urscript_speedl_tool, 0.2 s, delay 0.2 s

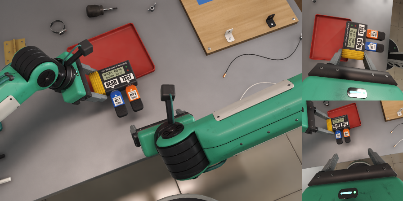R 18 761 216, -18 85 49, 94 0 35, 97. L -133 840 336, 47 87 17, 35 -1 -94, 65. Camera 1740, 1 94 33, 100 -1 0

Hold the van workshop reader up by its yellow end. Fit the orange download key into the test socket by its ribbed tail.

speedl(in_tool([0.000, 0.000, 0.000, 0.00, 0.00, 0.00]), a=5) # right
rq_move(0) # right
speedl(in_tool([0.007, -0.200, 0.045, 0.07, 0.00, -0.10]), a=5) # left
rq_move(128) # left
